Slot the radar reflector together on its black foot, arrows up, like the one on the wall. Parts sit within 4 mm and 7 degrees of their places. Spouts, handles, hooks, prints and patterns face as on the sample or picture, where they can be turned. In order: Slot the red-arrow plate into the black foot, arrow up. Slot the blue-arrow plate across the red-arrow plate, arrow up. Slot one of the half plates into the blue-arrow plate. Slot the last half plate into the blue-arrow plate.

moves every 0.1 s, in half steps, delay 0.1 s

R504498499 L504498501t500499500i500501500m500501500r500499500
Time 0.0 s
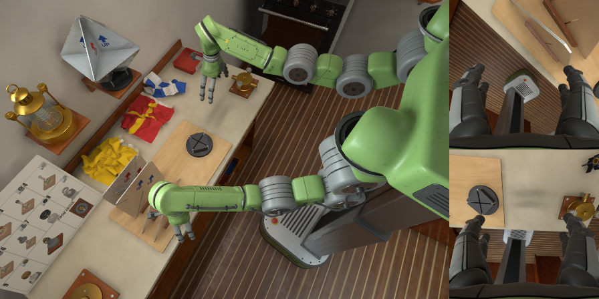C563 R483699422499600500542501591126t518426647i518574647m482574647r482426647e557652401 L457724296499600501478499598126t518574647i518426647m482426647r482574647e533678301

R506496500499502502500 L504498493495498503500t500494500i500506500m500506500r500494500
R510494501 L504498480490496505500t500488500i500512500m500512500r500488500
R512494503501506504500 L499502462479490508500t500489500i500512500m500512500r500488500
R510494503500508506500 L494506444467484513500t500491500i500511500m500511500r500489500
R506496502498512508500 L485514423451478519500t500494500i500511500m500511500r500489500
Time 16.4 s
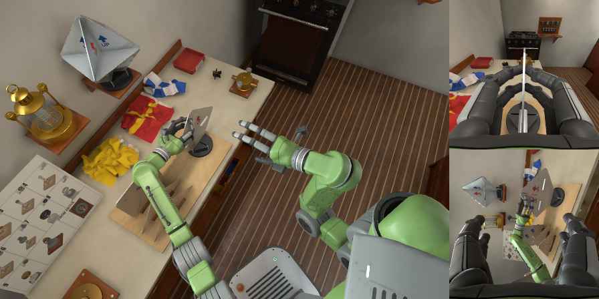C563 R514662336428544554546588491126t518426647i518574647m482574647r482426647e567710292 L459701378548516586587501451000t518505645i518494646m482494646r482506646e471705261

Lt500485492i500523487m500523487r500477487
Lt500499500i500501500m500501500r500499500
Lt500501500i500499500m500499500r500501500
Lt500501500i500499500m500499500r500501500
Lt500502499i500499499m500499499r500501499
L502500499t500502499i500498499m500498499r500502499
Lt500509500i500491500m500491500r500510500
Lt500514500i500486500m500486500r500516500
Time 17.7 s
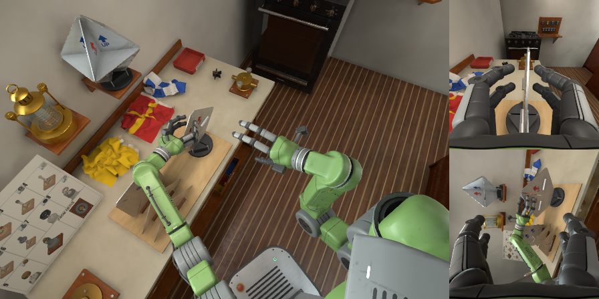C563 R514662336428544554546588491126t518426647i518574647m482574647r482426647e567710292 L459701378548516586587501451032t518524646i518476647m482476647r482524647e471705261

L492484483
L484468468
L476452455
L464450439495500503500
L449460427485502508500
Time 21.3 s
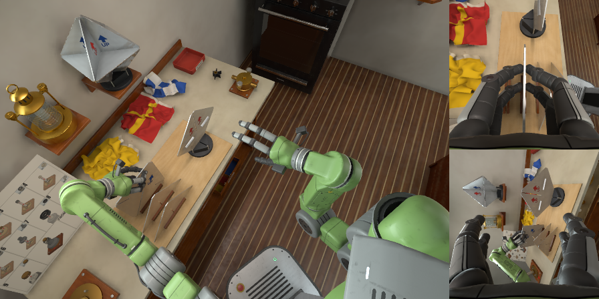C563 R514662336428544554546588491126t518426647i518574647m482574647r482426647e567710291 L417711329534578553586497449000t518508647i518492648m482492648r482509647e452692252

Lt500471482i500541470m500538471r500462472
Lt500468479i500543465m500541467r500459467
R502498499 Lt500469479r500459468
L504498501m500540468r500460469
L504498501500500500500
hold
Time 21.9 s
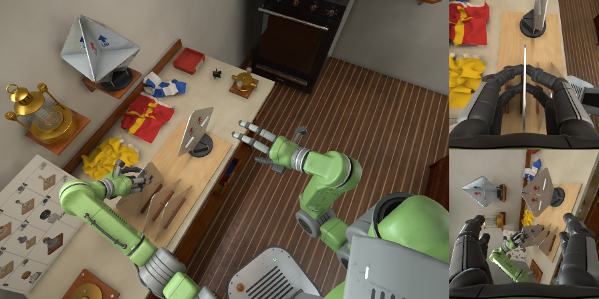C563 R514662336428544554546588491126t518426647i518574647m482574647r482426647e567710291 L417711329534578553586497449000t518506646i518495646m482494646r482507646e452693252

hold
L502488499
L502474499
L504450499
L505432497504498499500
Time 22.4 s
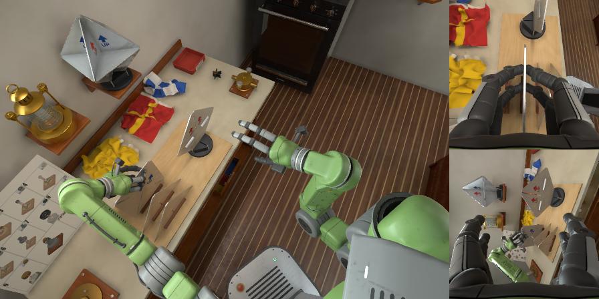C563 R514662336428544554546588491126t518426647i518574647m482574647r482426647e567710291 L418708330534578553586497449000t518506646i518495646m482494646r482507646e452692252

L506414495509492496500
L505406491516484496500
L507398490523478494500
L510400488528476491500
L513406491528474491500
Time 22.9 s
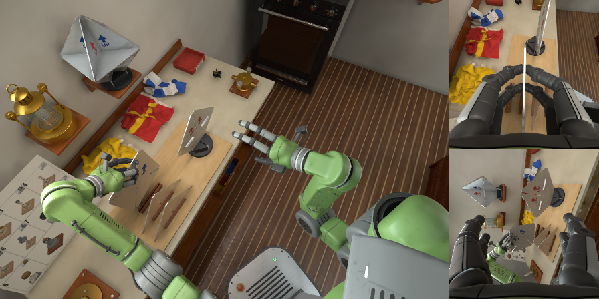C563 R514662336428544554546588491126t518426647i518574647m482574647r482426647e567710291 L418686329529569566592500460000t518506646i518495646m482495646r482507646e451686250

L518414495526472495500
L523422500524470497500
L528428504523470499500
L533436508523468500500
L537442509522466502500
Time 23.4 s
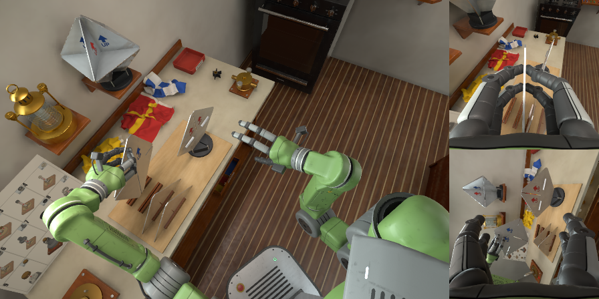C563 R514662336428544554546588491126t518426647i518574647m482574647r482426647e567710292 L423664330509549587599503488000t518506646i518495646m482495646r482507646e458692245

L538448511520466504500
L540450512518466503500
L542452514518466503500
L542456514517466505500
L544458515517464505500
